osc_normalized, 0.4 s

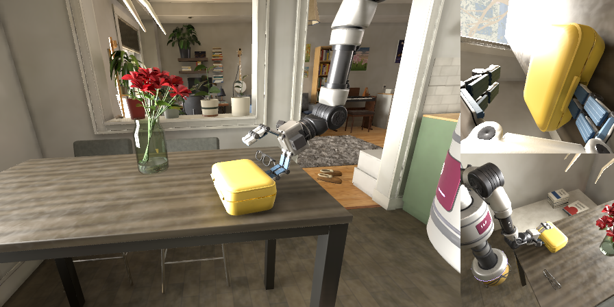R 559 71 100, 51 73 -46, -26 -37 -89, 120. Camera 233 571 321, 61 -73 -31, -77 -64 -2

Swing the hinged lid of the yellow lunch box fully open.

[0.028, 0.039, 0.216, -0.048, 0.029, 0.005, -1.00]
